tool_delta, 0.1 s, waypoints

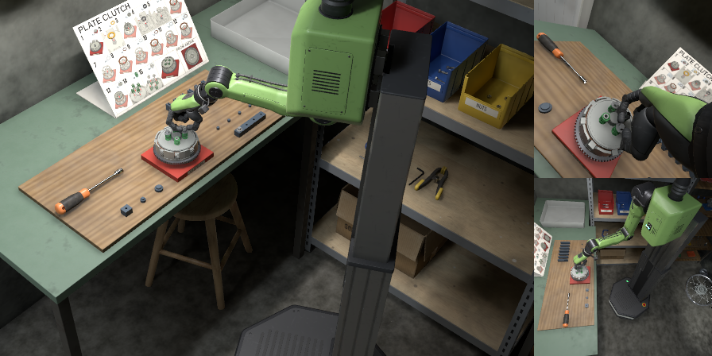R -183 1354 1615, 0 100 0, -90 0 44, 0, tips 10 36 107, 26 54 109, 7 44 70, -10 42 61. Base. Camera 2317, 3 69 73, 100 -4 0

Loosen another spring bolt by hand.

R500500501499500500505t508496499i493506499m500500500r500500500 B500500500
